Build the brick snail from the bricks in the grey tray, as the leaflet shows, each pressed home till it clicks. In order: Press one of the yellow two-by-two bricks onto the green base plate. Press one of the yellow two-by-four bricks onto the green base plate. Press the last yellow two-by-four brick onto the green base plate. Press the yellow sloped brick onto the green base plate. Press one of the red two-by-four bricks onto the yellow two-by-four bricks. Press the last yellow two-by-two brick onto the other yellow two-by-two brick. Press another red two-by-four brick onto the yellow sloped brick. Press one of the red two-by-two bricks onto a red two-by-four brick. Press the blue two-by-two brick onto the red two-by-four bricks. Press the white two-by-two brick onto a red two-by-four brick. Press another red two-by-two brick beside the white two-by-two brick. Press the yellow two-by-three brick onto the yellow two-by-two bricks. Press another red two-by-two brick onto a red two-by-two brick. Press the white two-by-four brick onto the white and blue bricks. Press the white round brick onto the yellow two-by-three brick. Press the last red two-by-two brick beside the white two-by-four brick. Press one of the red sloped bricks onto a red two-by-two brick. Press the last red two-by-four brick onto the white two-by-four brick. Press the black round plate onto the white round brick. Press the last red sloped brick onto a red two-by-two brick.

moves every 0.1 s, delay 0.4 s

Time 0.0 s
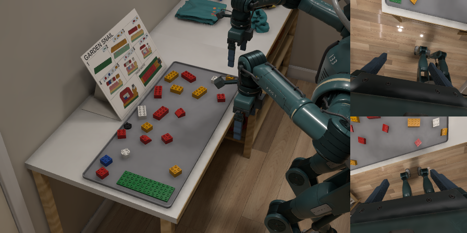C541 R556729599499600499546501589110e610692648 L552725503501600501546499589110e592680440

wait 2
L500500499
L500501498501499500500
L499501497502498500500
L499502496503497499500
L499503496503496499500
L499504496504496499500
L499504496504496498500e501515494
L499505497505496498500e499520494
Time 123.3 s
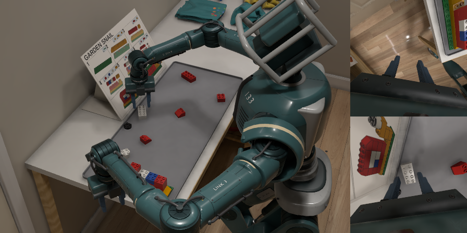C541 R467788602500600500599500512046e537719626 L455767463500600501589500545046e503707404

R500515500
R500517500
R500512500
R500506500
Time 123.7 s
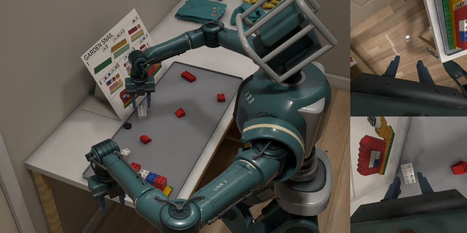C541 R467788602500600500599500512046e536720625 L455767463500600501589500545046e503707404

hold
hold
R500501500500500500473
hold
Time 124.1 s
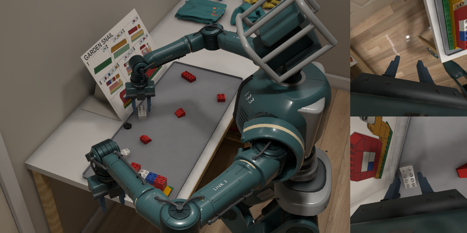C541 R467794602500600500599500512046e536722625 L455767463500600501589500545046e503707404

hold
hold
hold
hold
hold
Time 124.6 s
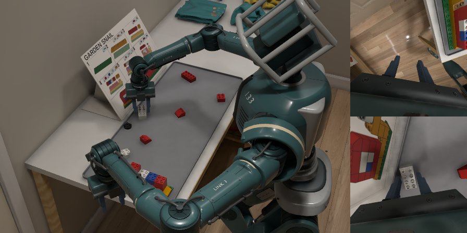C541 R467795602500600500599500512031e536722625 L455767463500600501589500545046e503707404

hold
R500486495500499500500
R501472487500497500500
R504463471500491500500
R506465456500486500500
R506469445500483500500e484484487
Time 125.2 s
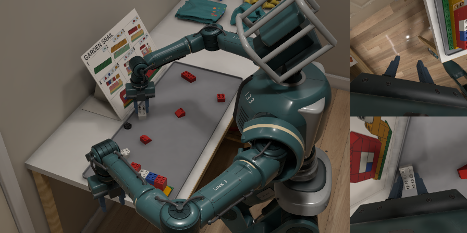C541 R467793601500600500599500512030e536722625 L455767463500600501589500545046e503707404

R507476441500482499500
R508481440500482499500
R507484439500482500500
R507486438500482500500
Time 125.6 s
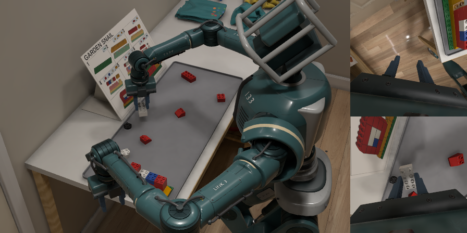C541 R469778584499600500595501530030e533715623 L455767463500600501589500545046e503708404

R507488438500481500500
R507490438500481500500
R507493438499481500500
R507495437499481500500
